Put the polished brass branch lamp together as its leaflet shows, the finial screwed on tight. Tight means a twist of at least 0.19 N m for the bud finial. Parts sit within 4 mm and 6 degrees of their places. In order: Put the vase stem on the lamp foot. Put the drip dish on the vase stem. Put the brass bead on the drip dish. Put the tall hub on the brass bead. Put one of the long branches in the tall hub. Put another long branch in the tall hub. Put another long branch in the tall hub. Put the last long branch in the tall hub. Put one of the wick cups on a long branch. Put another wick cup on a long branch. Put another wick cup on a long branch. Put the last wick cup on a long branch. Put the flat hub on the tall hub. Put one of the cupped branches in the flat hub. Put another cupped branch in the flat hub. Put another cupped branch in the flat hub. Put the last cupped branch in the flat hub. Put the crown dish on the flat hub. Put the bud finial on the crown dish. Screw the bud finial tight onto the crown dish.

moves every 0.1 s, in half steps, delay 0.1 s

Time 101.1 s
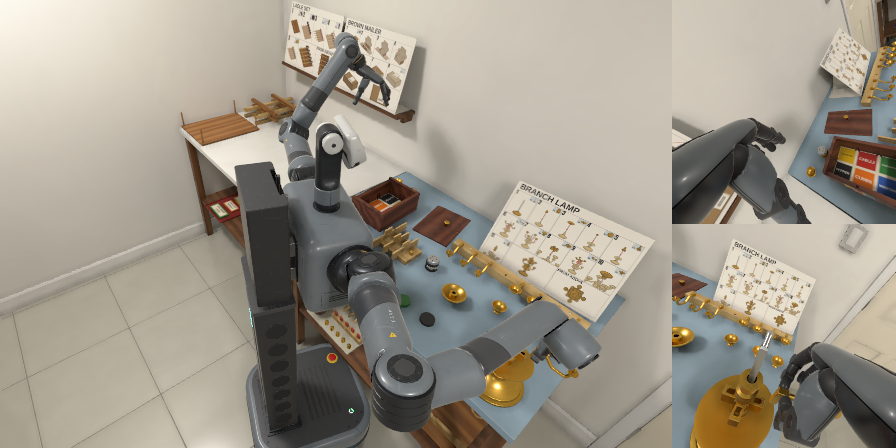C539 R629695375487598516585503553000t517535607i525555609m506544564r487542557e532640322 L538637598500600500401500487096t517513622i529394623m506393625r482393621e468657565

hold
R486506512498506493500
R474510523499510489500
R477508520499508492500
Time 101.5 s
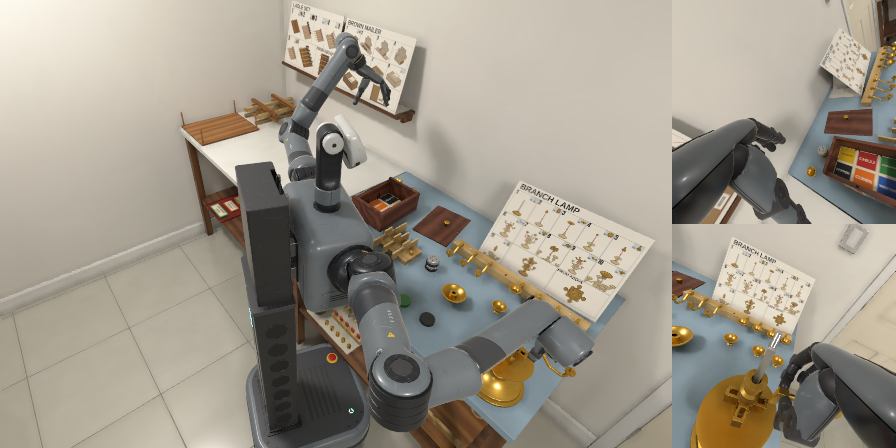C539 R627697376490598515586501550000t517535607i525555609m506544564r487542557e530640322 L538637598500600500401500487096t517513622i529394623m506393625r482393621e468657565

R491506508
R499508502
R501508498
hold
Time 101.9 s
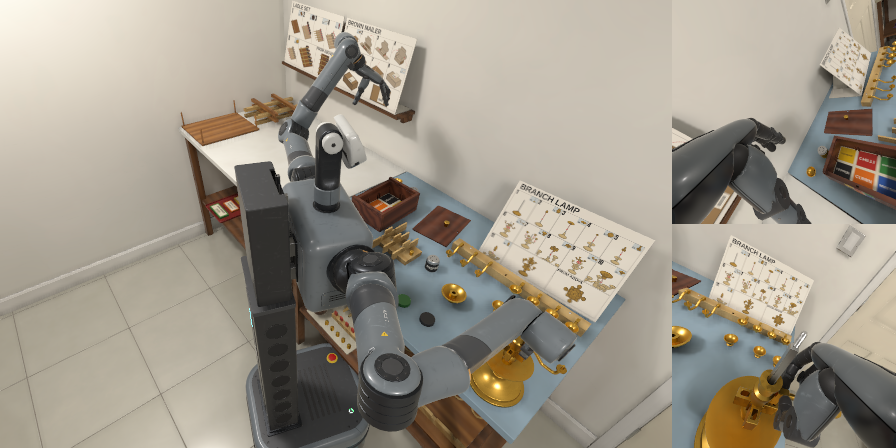C539 R625698378492599515588499548000t517535607i525555609m506544564r487542557e527640322 L538637599500600500401500487096t517513622i529394623m506393625r482393621e468657565

hold
hold
hold
hold
R500504500
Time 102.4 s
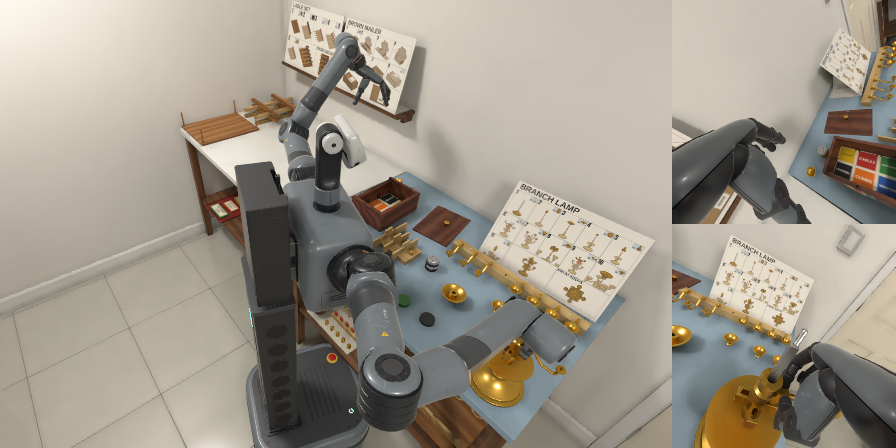C539 R625698378492599515588499548000t517535607i525555609m506544564r487542557e527640322 L538637599500600500401500487096t517513622i529394623m506393625r482393621e468657565

R500508500
R500512500
R500512500
R500510500501500498500
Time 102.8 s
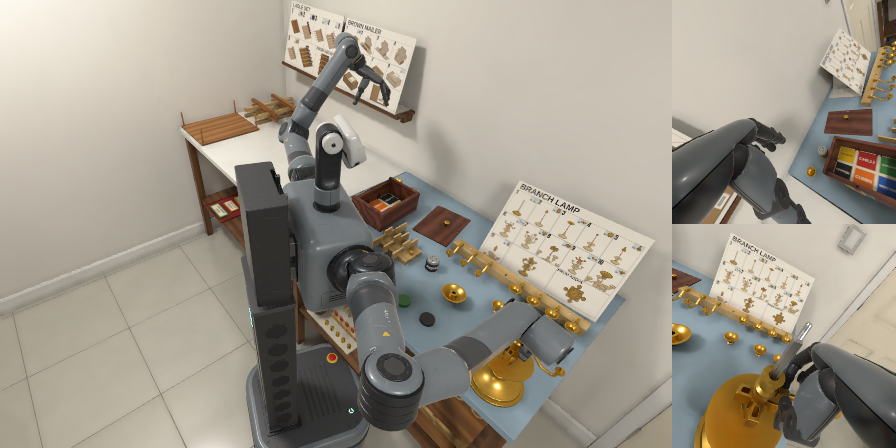C539 R625700378492598515588499548000t517535607i525555609m506544564r487542557e527640322 L538637599500600500401500487096t517513622i529394623m506393625r482393621e468657565

R500510500
R500510500
R500510500
R500510500
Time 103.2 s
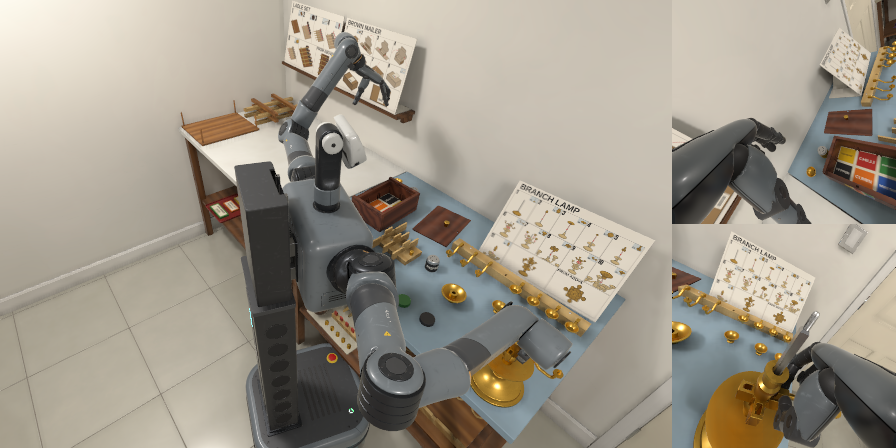C539 R625703378493598516588498548000t517535607i525555609m506544564r487542557e527639322 L538637599500600500401500487096t517513622i529394623m506393625r482393621e468657565

R500510500
R500500500
hold
hold
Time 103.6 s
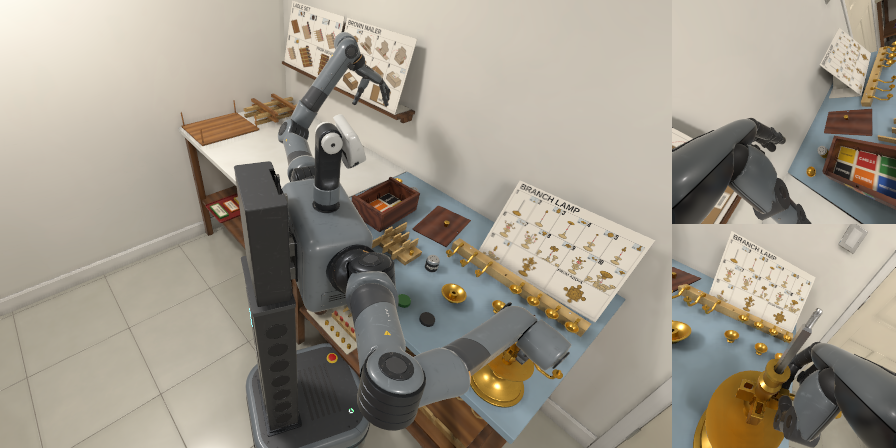C539 R625703378493598516588498548000t517535607i525555609m506544564r487542557e527639322 L538637599500600500401500487096t517513622i529394623m506393625r482393621e468657565

hold
Rt504517491i499482486m500501499r500501499
hold
Rt503516492i499483488
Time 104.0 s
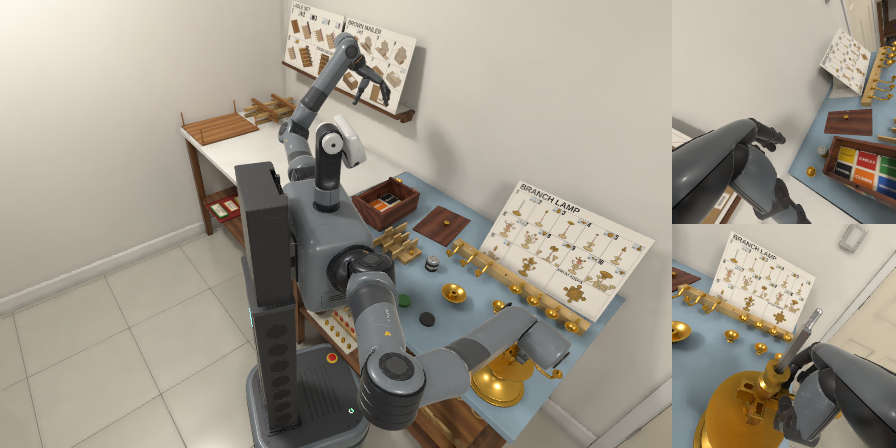C539 R625703378493598516588498548000t517535607i525555609m506545564r486543556e527639322 L538637599500600500401500487096t517513622i529394623m506393625r482393621e468657565

Rt501507497i499492495
Rt500499500i500500501m500499501r500499501
Ri500501500
Rt500498500i500502500
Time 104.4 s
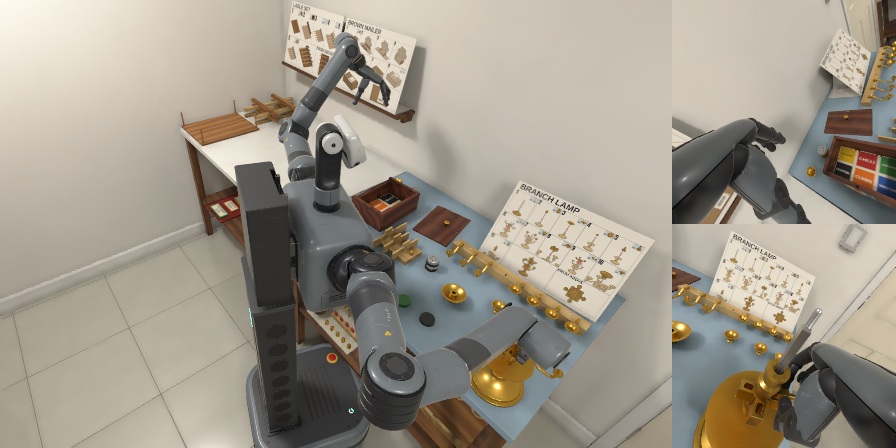C539 R625703378493598516588498548000t517534607i525555609m506545564r486543556e527639322 L538637599500600500401500487096t517513622i529394623m506393625r482393621e468657565

Rt500498500i500503500
Rt500496500i500504500
Rt501495501i501506500m500500505r500499504
Rt500498500i500504499m500499507r500498506
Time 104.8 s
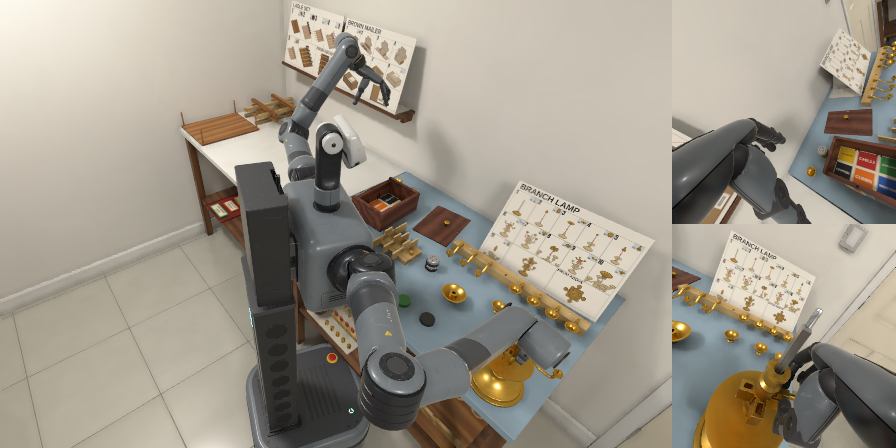C539 R625703378493598516588498548005t517531607i525560610m506544565r487542557e527639322 L538637599500600500401500487096t517513622i529394623m506393625r482393621e468657565

Rm500499507r500498506
Rt500501500m500500505r500500505
Rm500501503r500500504
Rm500501502
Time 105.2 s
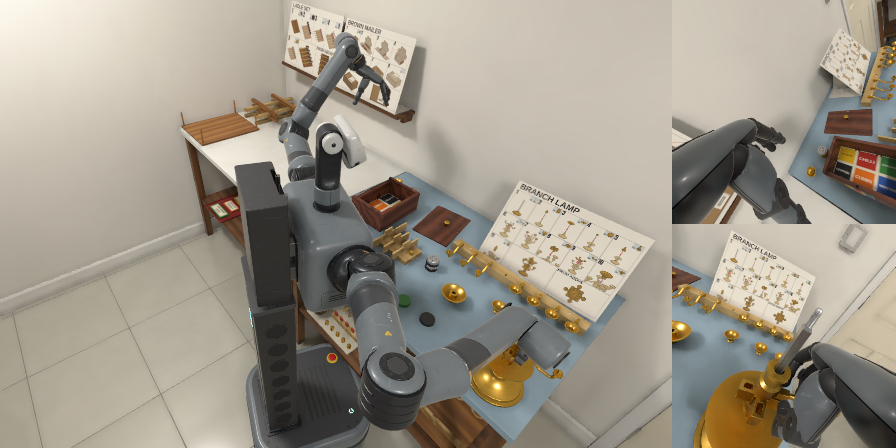C539 R625703378493598516588498548007t517530608i525563609m506543573r487540565e527639322 L538637599500600500401500487096t517513622i529394623m506393625r482393621e468657565

hold
Rm500500501
hold
R503484492
R507462485
R509448479500502500500
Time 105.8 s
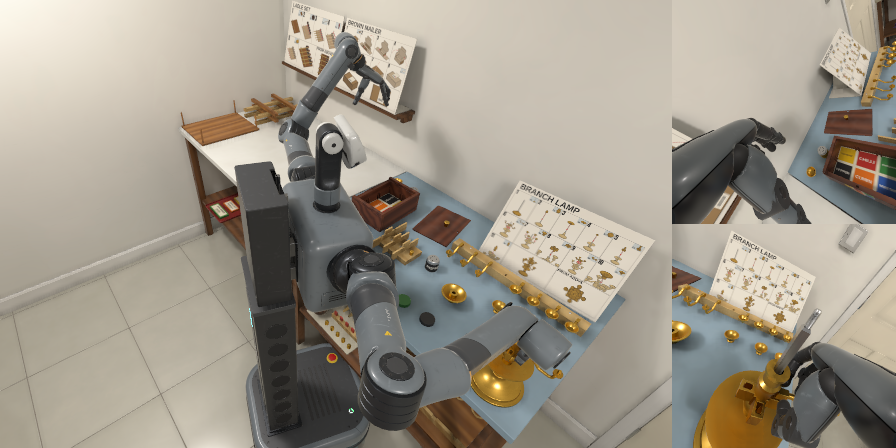C539 R625702378493598516587498548007t517530608i525563609m506544575r487540566e527639322 L538637599500600500401500487096t517513622i529394623m506393625r482393621e468657565

R513442477500504500500
R544442476500520500500
R587442480500544503500
R620450487502560504500
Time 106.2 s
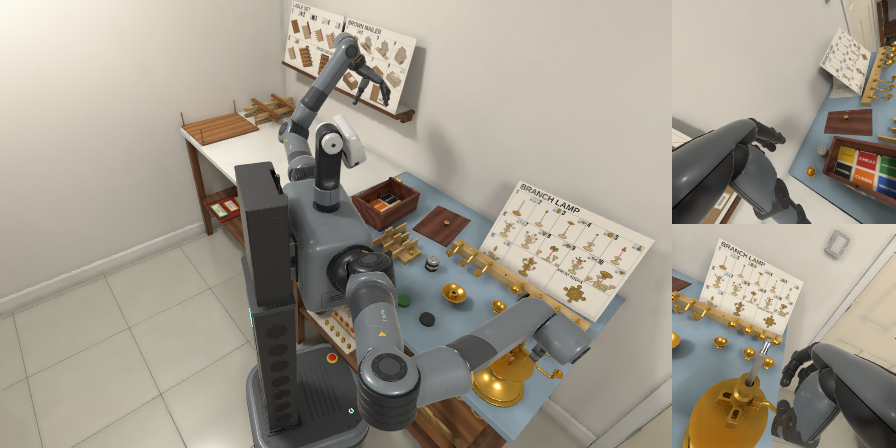C539 R630690373494598516591498542007t517530608i525563609m506544575r487540567e528639322 L538637598500600500401500487096t517513622i529394623m506393625r482393621e468657565

R635462497500566503500
R636472515502566501500
R632478535502566501500
R620492561501566498500e627496565
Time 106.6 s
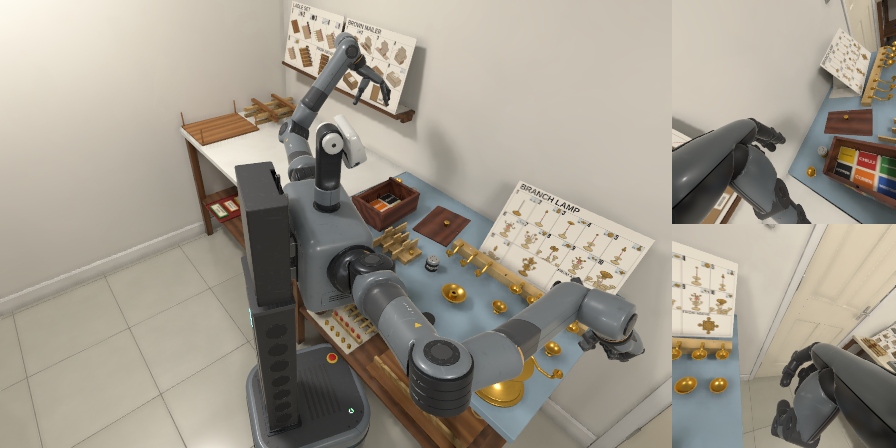C539 R654682371498598519600501503007t517530608i525563609m506544575r487540567e549635326 L538637598500600500401500487096t517513622i529394623m506393625r482393621e468657565

R604506587500566497500e622496581
R571526604500564497500
R536546610501560498500
R509552596501552498500
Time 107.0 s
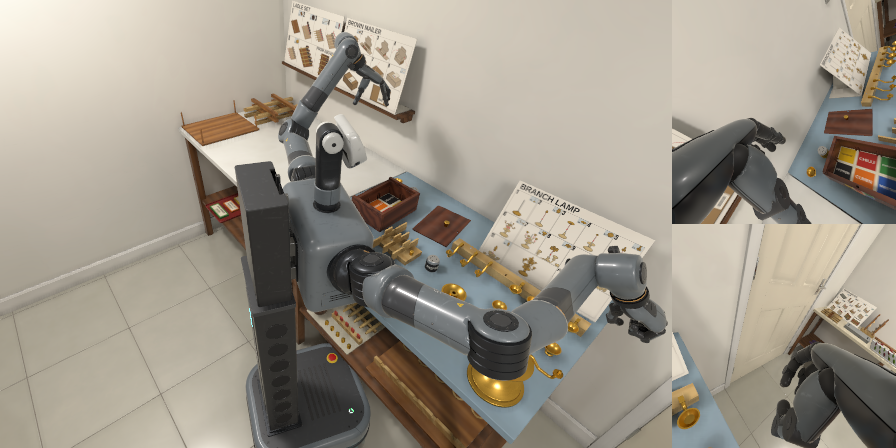C539 R680682388508598519587503452007t517530608i525563609m506544575r487540567e575635342 L538637599500600500401500487096t517513622i529394623m506393625r482393621e468657565

R493548576500542497500
R493532548500526497500
R497514520500510500500
hold
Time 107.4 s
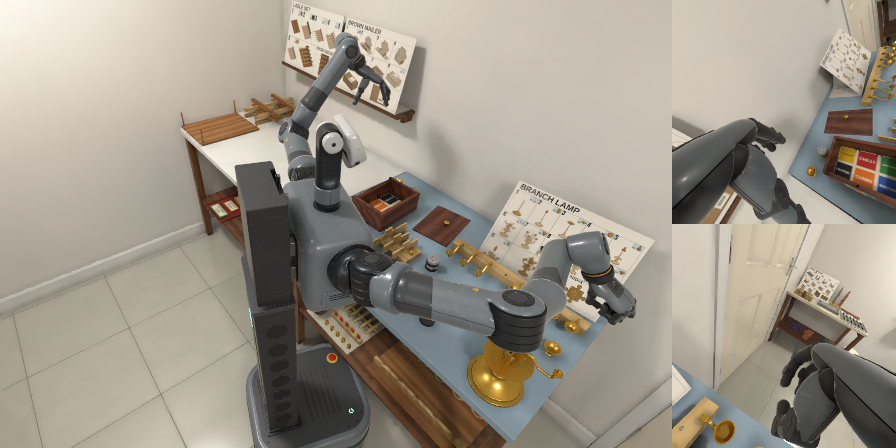C539 R681691405515598516568502427007t517530608i525563609m506544575r487540567e587638355 L538637599500600500401500487096t517513622i529394623m506393625r482393621e468657565

R498500499500500500500
hold
hold
B497500506
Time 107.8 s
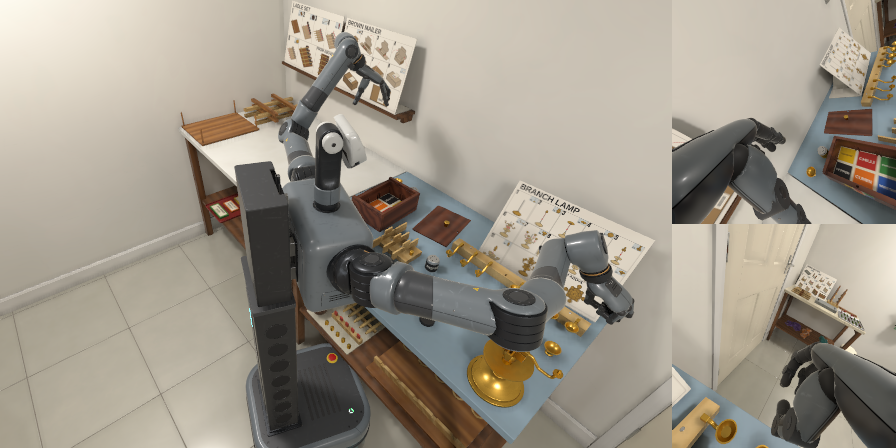C539 R680692405514598516568502426007t517530608i525563609m506544575r487540567e587638355 L538637598500600500401500487096t517513622i529394623m506393625r482393621e468657565

B489500520
L494498501 B480499537
R492492504 B473499549
L486498502 B468499554
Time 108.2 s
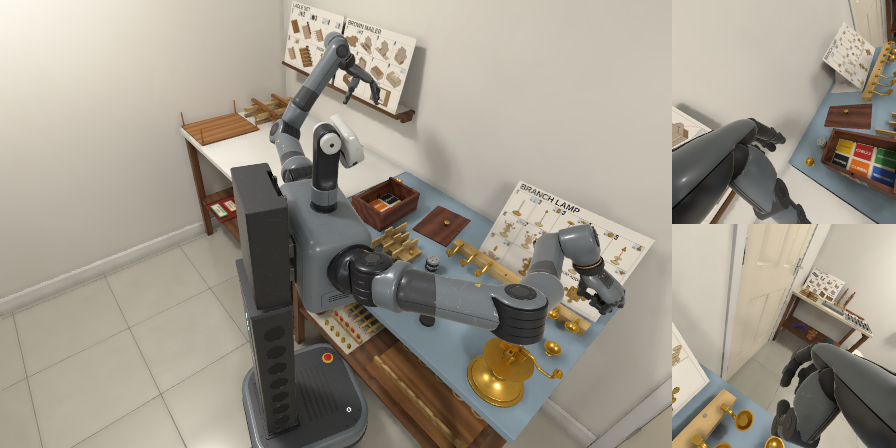C539 R679693417513598517573503431007t517530608i525563609m506544575r487540567e588638360 L524637600499600500402499480096t517513622i529394623m506393625r482393621e455657561

B465499557
R502502497 L502498494 B465499559
B469499555
B475500545
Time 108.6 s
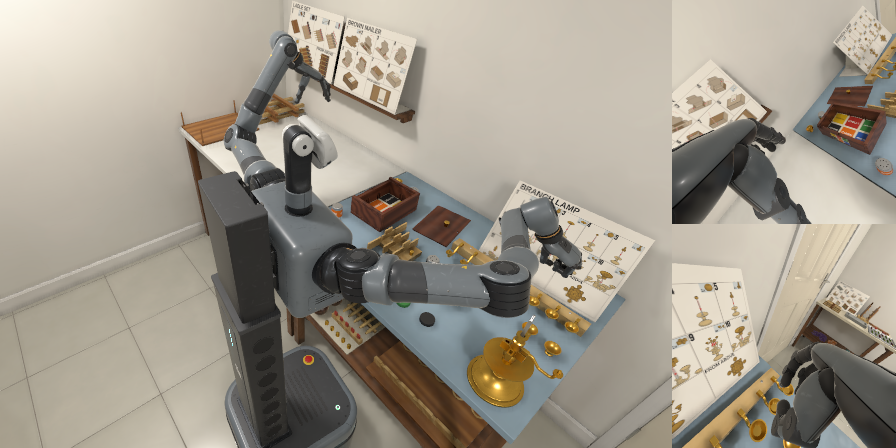C539 R665692446510598519584502446007t517530608i525563609m506544575r487540567e587638374 L478637597500600500407500462096t517513622i529394623m506393625r482393621e419657547

B483500530
R506504499 B492500512
R509506495 L513500500
R508506496 L512500501
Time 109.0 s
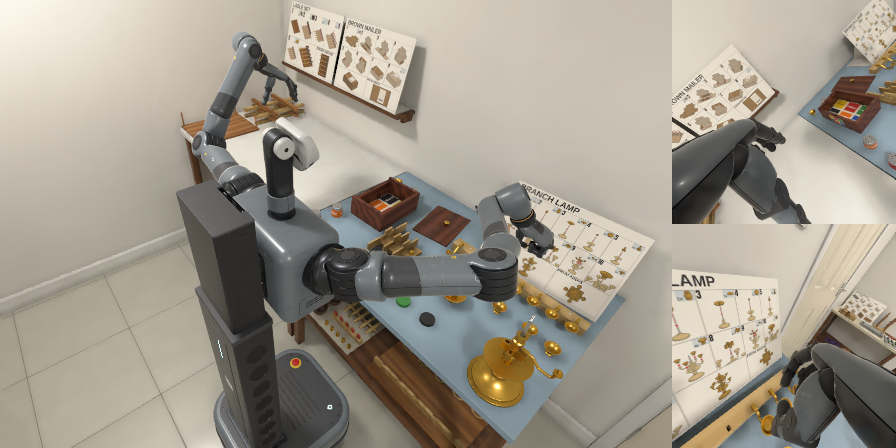C539 R655691461508598520589502455007t517530608i525563609m506544575r487540567e586638382 L453637592501600500412501453096t517513622i529394623m506393625r482393621e401657536

hold
hold
hold
hold
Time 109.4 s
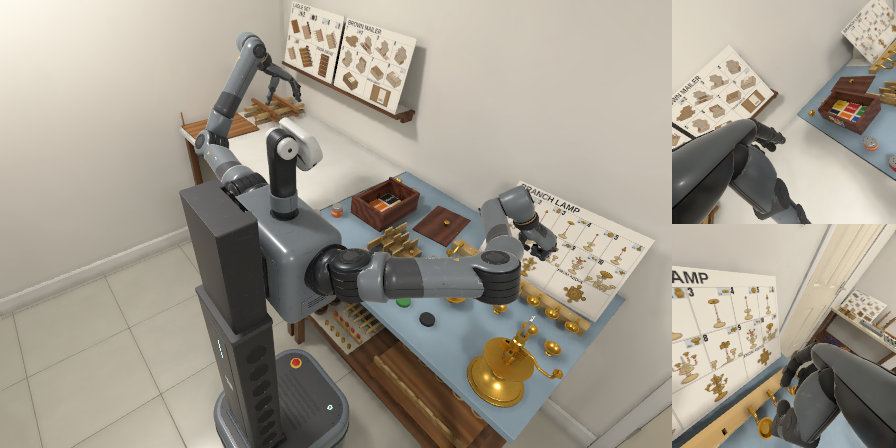C539 R656692459508598520589502454007t517530608i525563609m506544575r487540567e585638380 L456637593500600500411500454096t517513622i529394623m506393625r482393621e402657537

hold
hold
hold
R481518524500516500500
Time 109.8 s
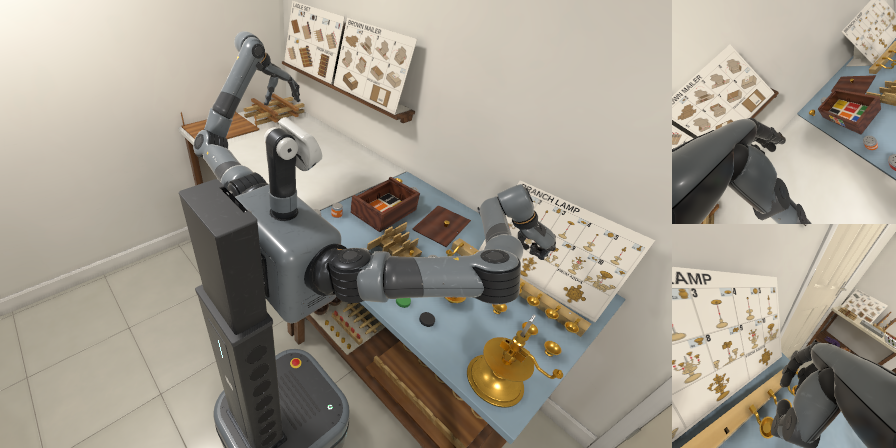C539 R656692460508598520589502454007t517530608i525563609m506544575r487540567e586638381 L455637592500600500412500453096t517513622i529394623m506393625r482393621e402657537

R464542548502534501500
R453566570503546500500
R447580578501552498500
R449588572501556498500e498542616
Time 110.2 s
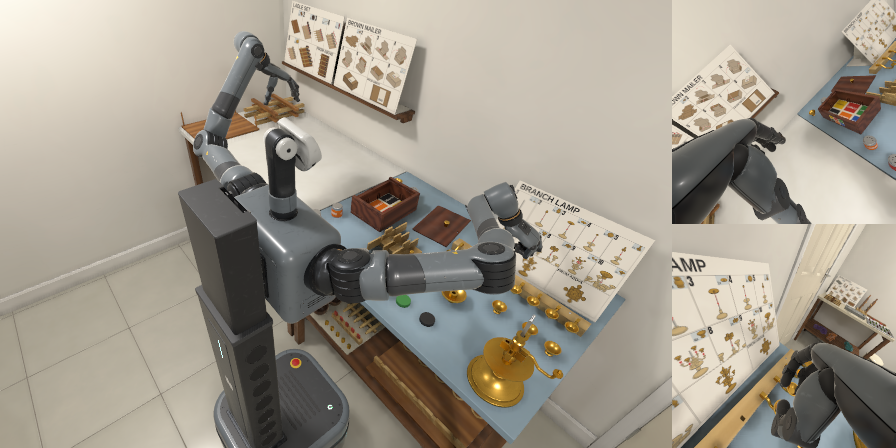C539 R650700469512597520577504437007t517530608i525563609m506544575r487540567e588641392 L455637592500600500412500453096t517513622i529394623m506393625r482393621e402657537

R456590559501552498500e489546611
R471582541501538498500
R484570520500524500500
R495542506
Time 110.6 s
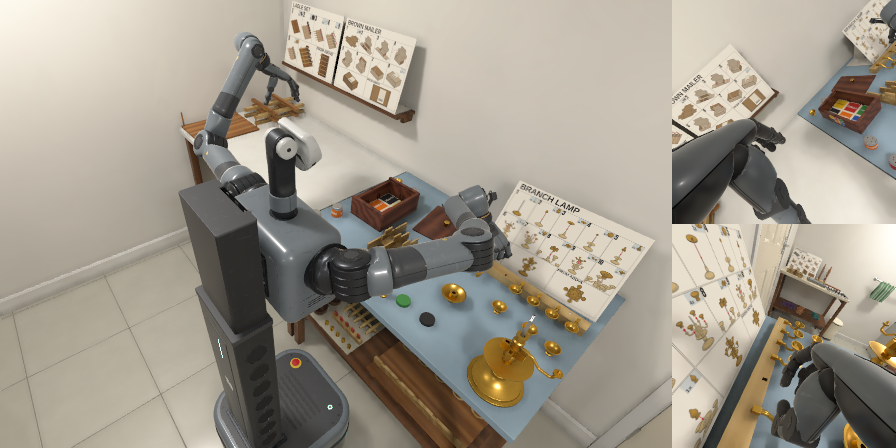C539 R642717481519597515552503415007t517530608i525563609m506544575r487540567e587652415 L455637593500600500412500453096t517513622i529394623m506393625r482393621e401657537

R499514502
R500498500503500500500
hold
R500500500500500500500
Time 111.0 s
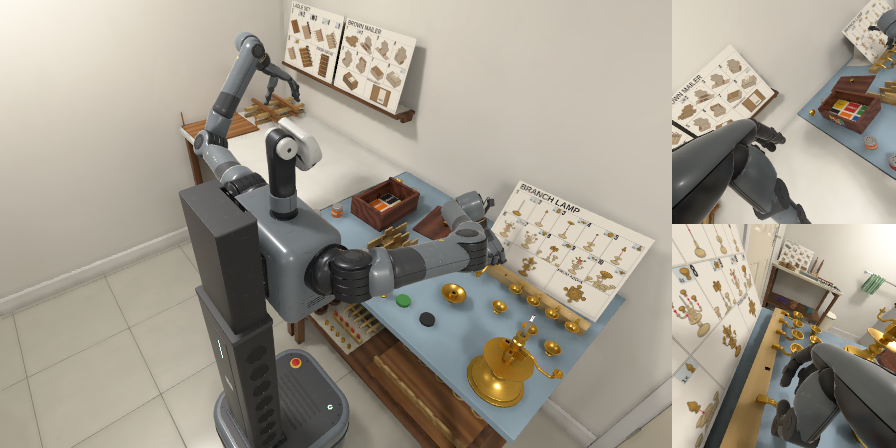C539 R641724483519597514545504411007t517530608i525563609m506544575r487540567e586655417 L455637592500600500412500453096t517513622i529394623m506393625r482393621e402657537

R500500500
R502502501
R511516506
R518532509500498500500
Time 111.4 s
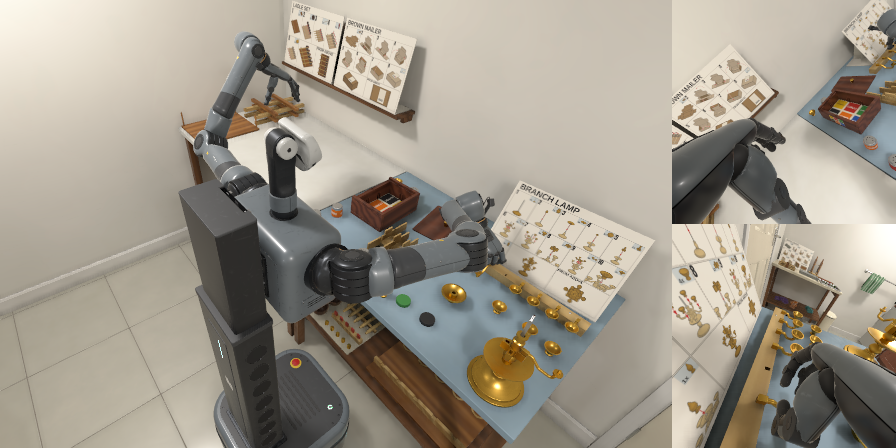C539 R641724483519597514545504411007t517530608i525563609m506544575r487540567e586655417 L455637593500600500412500453096t517513622i529394623m506393625r482393621e402657537

R518538509
R515534507498498499500
R508528503
R502526501
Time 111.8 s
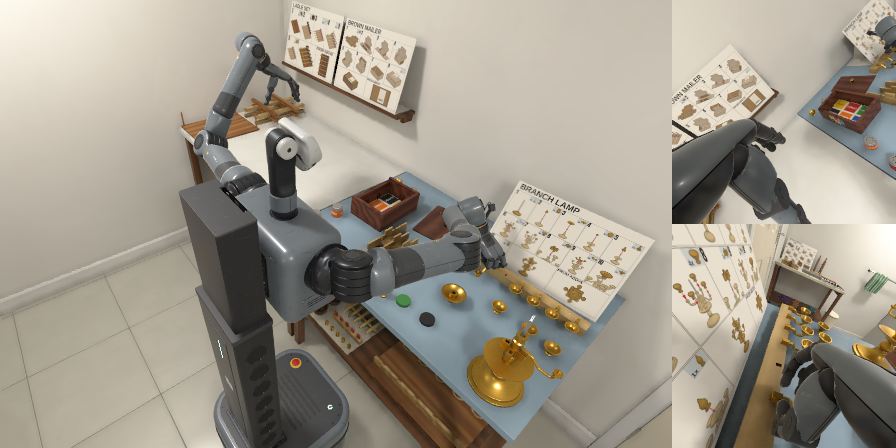C539 R644731485519597514546503411007t517530608i525563609m506544575r487540567e584660422 L455637593500600500412500453096t517513622i529394623m506393625r482393621e402657537

R500514500
hold
Rt500499500
Rt500502500i500497500
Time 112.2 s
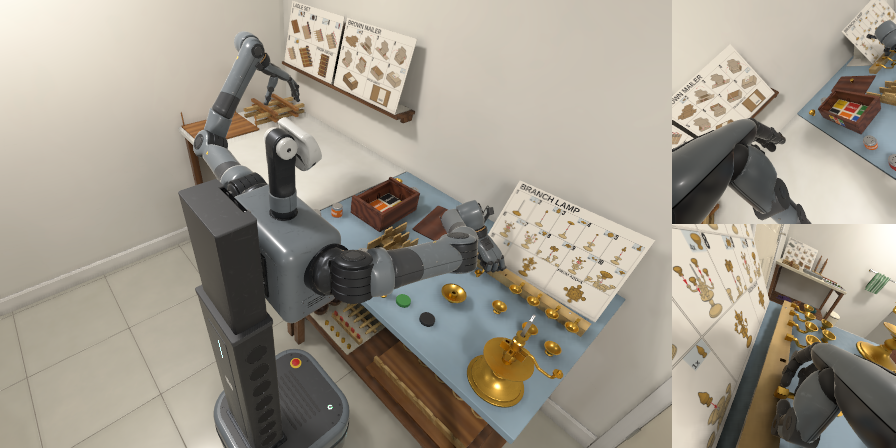C539 R645735485519597514546503412007t517530608i525563609m506544575r487540567e584662423 L455637592500600500412500453096t517513622i529394623m506393625r482393621e402657537

Rt500504500i500495500
hold
Rt500503500i500495500
Rt500503500i500495500
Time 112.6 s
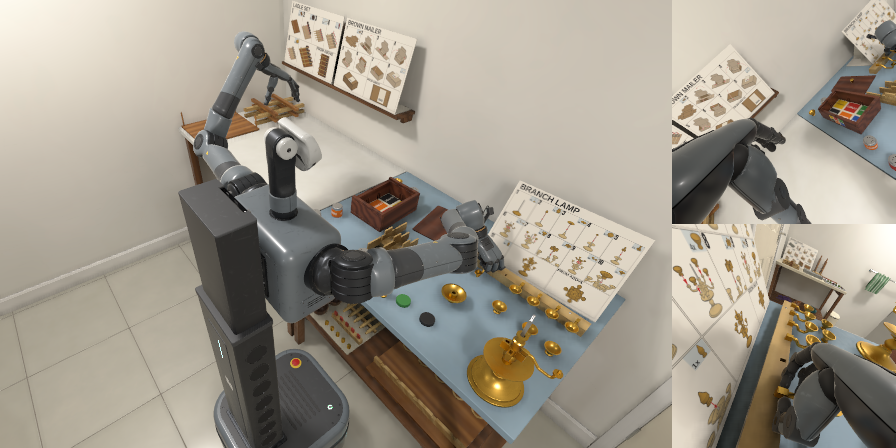C539 R644735485519597514546503412002t517533607i525559609m506544575r487540567e584662423 L455637593500600500412500453096t517513622i529394623m506393625r482393621e402657537

Ri500501500
R500502500t501502499i500497498
Rt501509495i499490493m500500497r500500498
Rt503515491i499483489r500500497
Rt503516491i499483489m500500497r500500497
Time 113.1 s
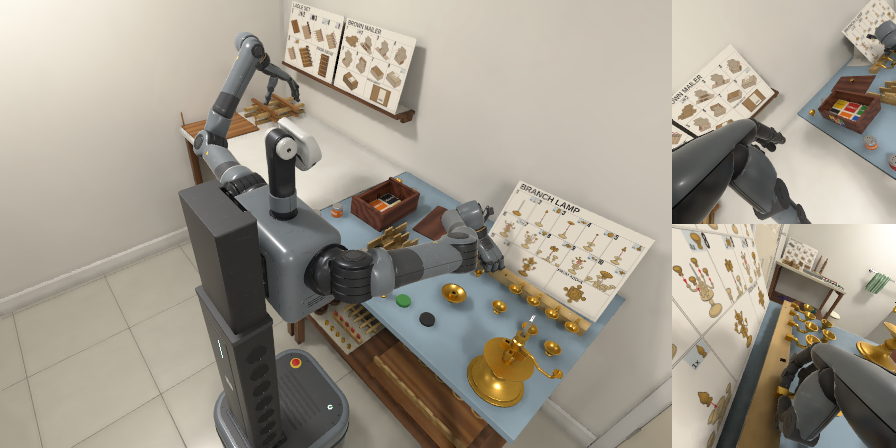C539 R645735485520597514546503411000t517535607i525556609m506544574r487540566e584662423 L455637593500600500412500453096t517513622i529394623m506393625r482393621e402657537

Rt503517491i499482489m500500497r500500497
Ri499482488m500500497r500500497
Rt503518490m500500497r500500497
Rm500500497r500500497
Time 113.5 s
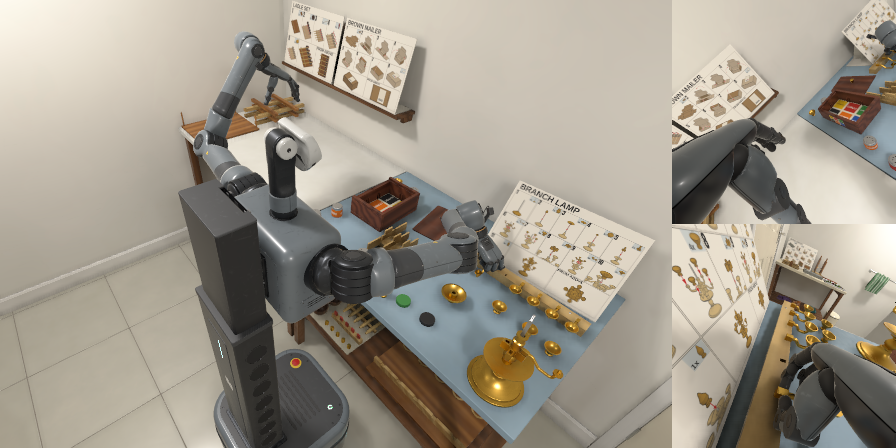C539 R645735485520597514546503411000t517535607i525556609m506544570r487540562e584662423 L455637592500600500412500453096t517513622i529394623m506393625r482393621e402657537

hold
R500498500m500500497r500501498
R500484500
R498468499
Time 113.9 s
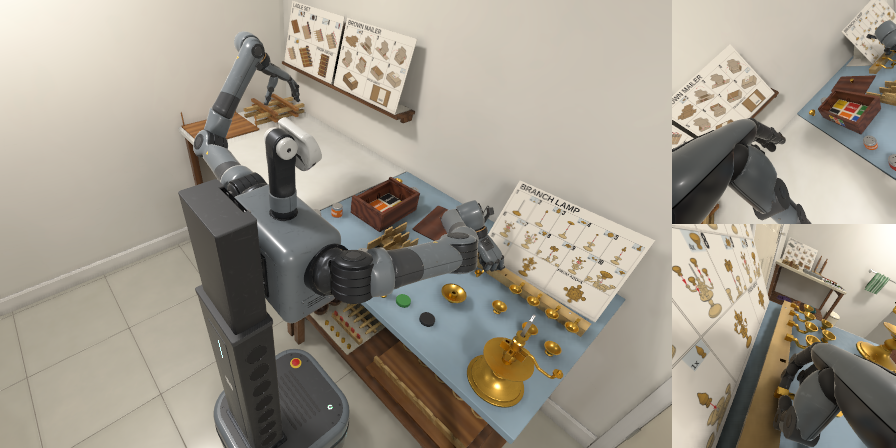C539 R645735485520597514546503411000t517535607i525556609m506544566r487540559e584662423 L455637592500600500412500453096t517513622i529394623m506393625r482393621e402657537

R498456499m500501498r500501499e505470491
R497450498
R497428490500498500500
R496402479499498502500r500501499
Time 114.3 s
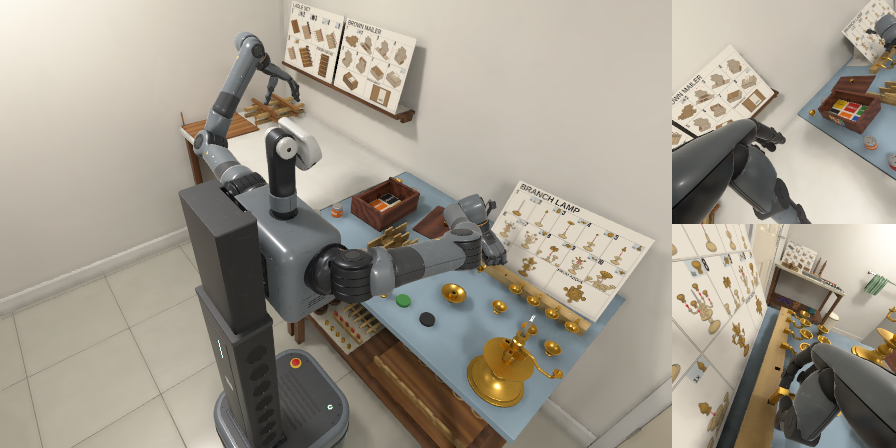C539 R644727485520597514547503412000t516536607i525556609m506545564r487542557e585657421 L455637592500600500412500453096t517513622i529394623m506393625r482393621e402657537

R496394463499498502500e511440447
R494400452499496502500e509438441
R494418449
R496438456499498502500
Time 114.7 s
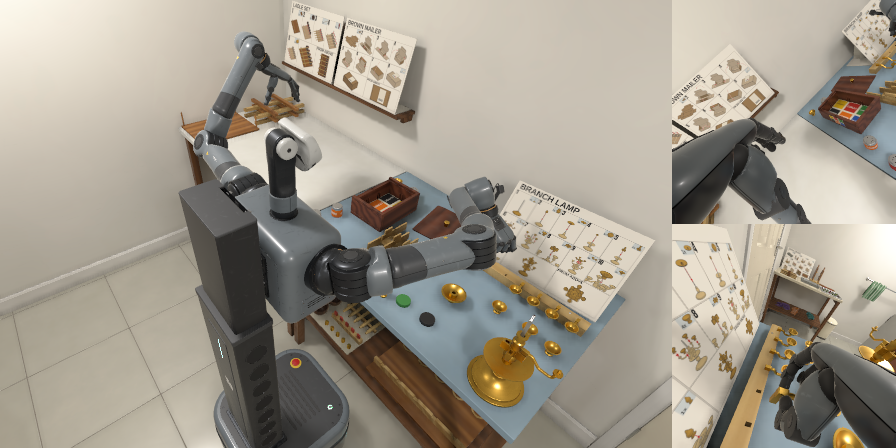C539 R643706478519597514549503413000t516536607i525556609m506545563r486543557e587645410 L455637593500600500412500453096t517513622i529394623m506393625r482393621e402657537

R498468473
R499488492
R500498500499500502500
hold
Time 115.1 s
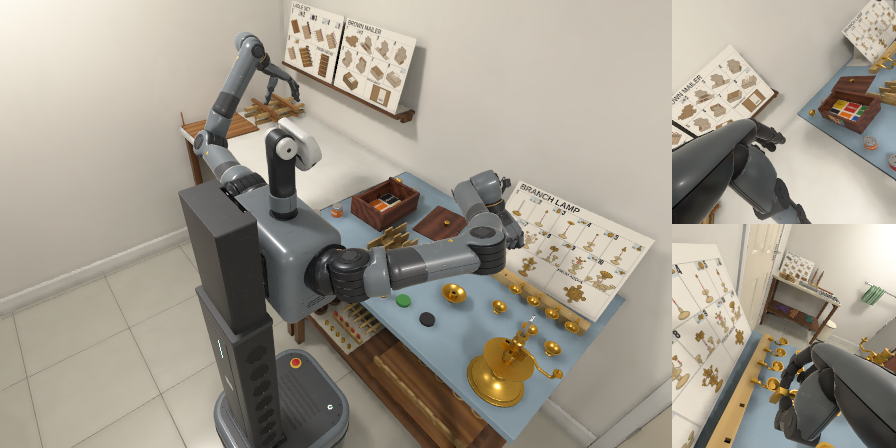C539 R642697472519597514550503413000t516536607i525556609m506545563r486543557e587641403 L455637592500600500412500453096t517513622i529394623m506393625r482393621e402657537

B499500500
R498500499 B491500504
B476500511
B461499520
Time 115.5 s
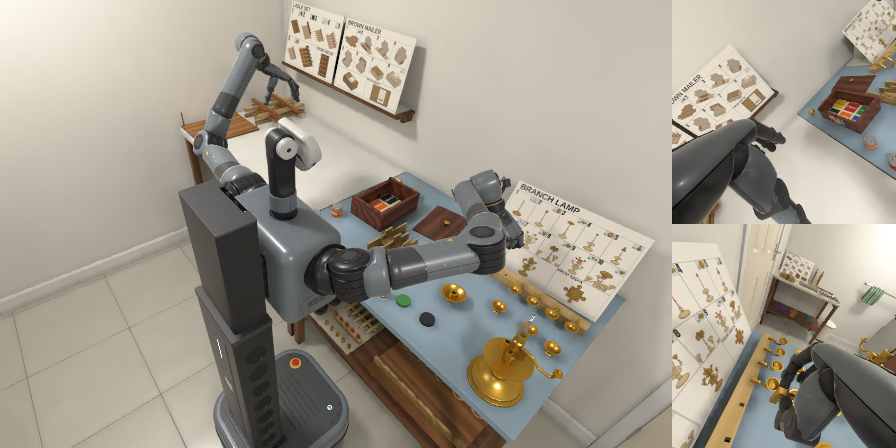C539 R642698472518597514550503413000t516536607i525556609m506545563r486543557e586641403 L454637592500600500412499453096t517513622i529394623m506393625r482393621e400657536

B451499525
R488488496 L485494490 B448499526
L495498496 B451499523
R506506502 B461499519
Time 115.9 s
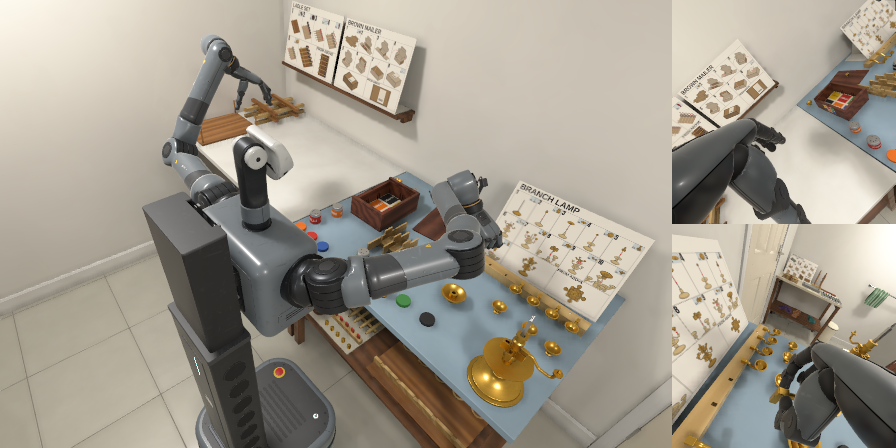C539 R622697470518597515555503417000t516536607i525556609m506545563r486543557e573641398 L427637578500600500415500447096t517513622i529394623m506393625r482393621e378657518

R509508502 B476500511
L508502506 B492500499
B500500483
B503500465
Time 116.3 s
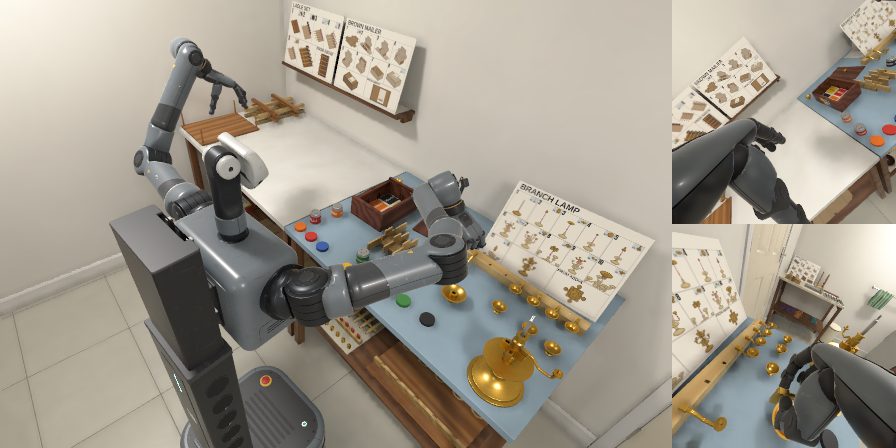C539 R612697469517597516559503419000t516536607i525556609m506545563r486543557e565641395 L412637568501600500417501444096t517513622i529394623m506393625r482393621e366657508

R505502497 L507500501 B503500449
R502498491 B503500442
B503500445
B503500457
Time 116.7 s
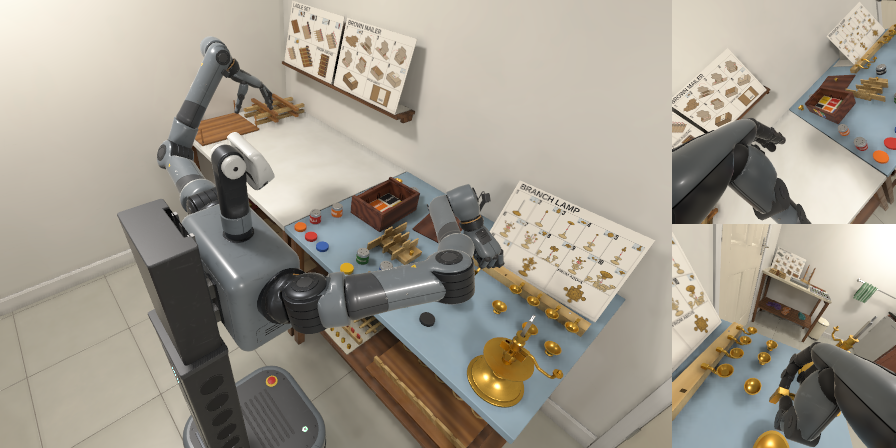C539 R620698451518597513549503413000t516536607i525556609m506545563r486543557e564641379 L433637572500600500411500454096t517513622i529394623m506393625r482393621e382657517

B502500475
R496498505
R493496505 L492500501
R496496502
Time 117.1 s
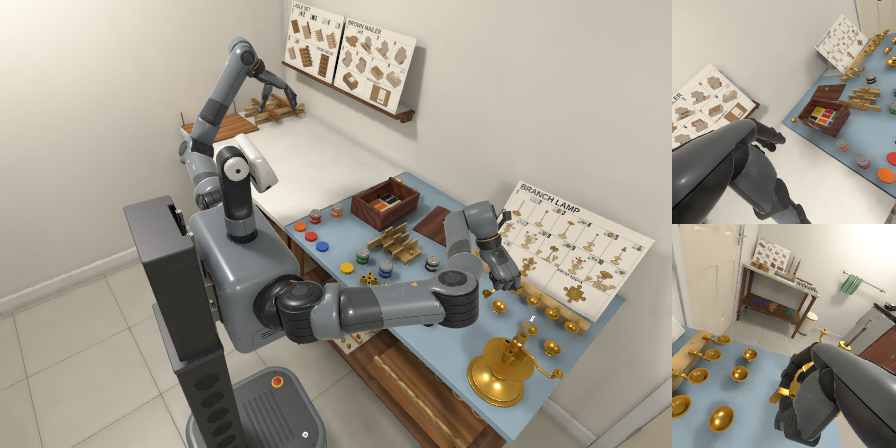C539 R625698431519597512539503408000t516536607i525556609m506545563r486543557e562641369 L454637572500600500407500464096t517513622i529394623m506393625r482393621e393657523

R500498500t505517490i499482486
hold
hold
hold
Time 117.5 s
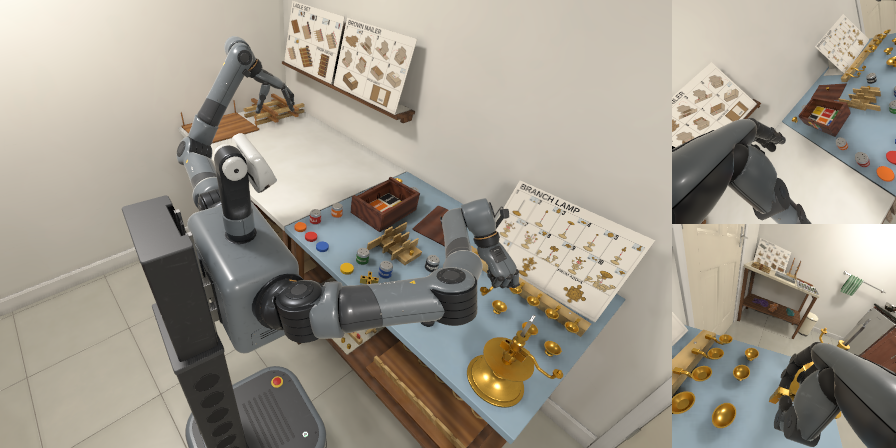C539 R624697432520597512540503408000t517536607i525556609m506545563r486543557e562641370 L452637572500600500407500463096t517513622i529394623m506393625r482393621e392657523

hold
R493476479
R491454457500498500500
R484436436
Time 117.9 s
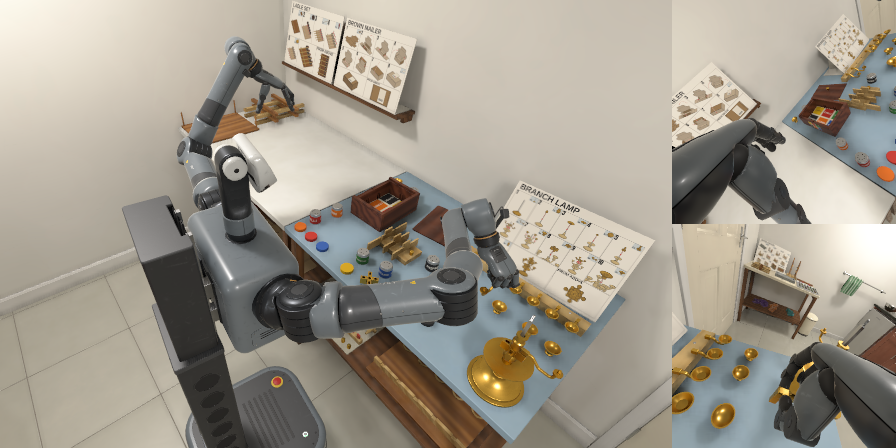C539 R624696431520597511540503408000t517536607i525556609m506545563r486543557e562640368 L452637573500600500407500463096t517513622i529394623m506393625r482393621e392657523

R474430423499496502500
R461434413
R450446405499496504500
R438470401e453480394
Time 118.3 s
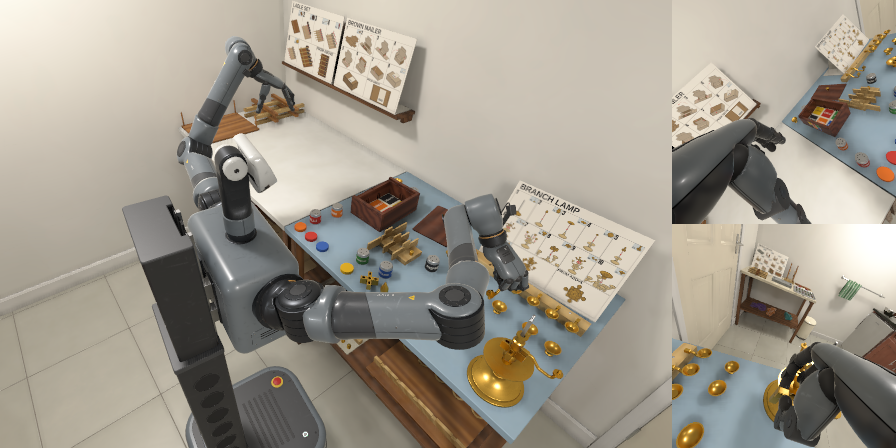C539 R620683417520597512542503409000t517536607i525556609m506545563r486543557e558634351 L452637572500600500407500463096t517513622i529394623m506393625r482393621e392657523

R434494400498496503500
R450518395
R477534393498498503500
R507548407498496503500 L500500500
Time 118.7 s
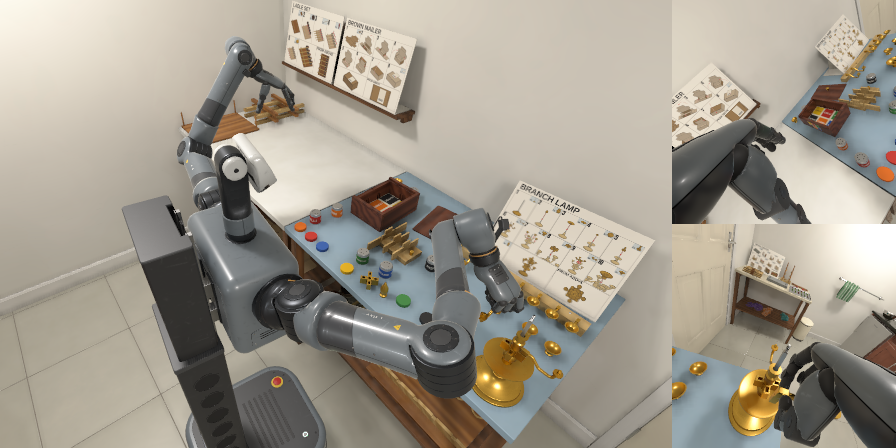C539 R606679393519598512545503411000t517536607i525556609m506545563r486543557e546633328 L452637572500600500407500463096t517513622i529394623m506393625r482393621e392657523

R531554425
R530556449
R518552471
R507530488500500500500
